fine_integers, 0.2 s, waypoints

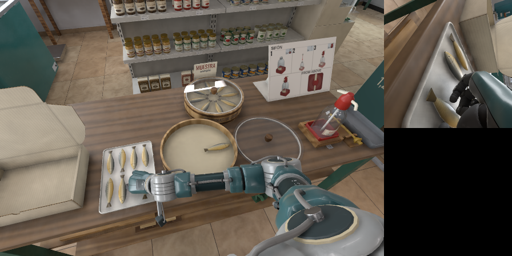R 479 -22 807, 47 -23 -85, 43 90 -1, 20, tips 17 22 107, 17 72 107, 6 43 74, -10 40 66, -21 39 60. Base. Camera 121 -40 1498, 58 -30 -76, -47 -88 0
47889,-2166,80675,5691,25311,-1734,2047,1716,2196,10689,1670,7150,10743,612,4336,7423,-956,4011,6581,-2112,3889,5962,0,0,0

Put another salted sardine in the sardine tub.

47844,-2068,80527,5713,25399,-1699,2037,1707,2218,10681,1647,7150,10735,614,4311,7406,-960,4011,6545,-2091,3881,5966,-19,-3,2
